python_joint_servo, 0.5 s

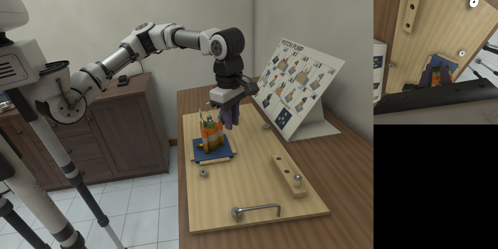R joints -28 105 88 107 75 88 -5, 666 -217 166, 0 0 -100, -96 -28 0, 19. Torso joints 600. Base. Camera 377 -665 504, 27 81 -52, 90 -41 -17
arm.servo_j([-0.482, 1.837, 1.540, 1.859, 1.303, 1.527, -0.089])
arm.gripper.move(0.019)
torso.move(0.600)
base.move(0.000, 0.000, 0.000)

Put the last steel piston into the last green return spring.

arm.servo_j([-0.095, 1.786, 1.676, 1.464, 1.346, 1.489, -0.372])
arm.gripper.move(0.029)
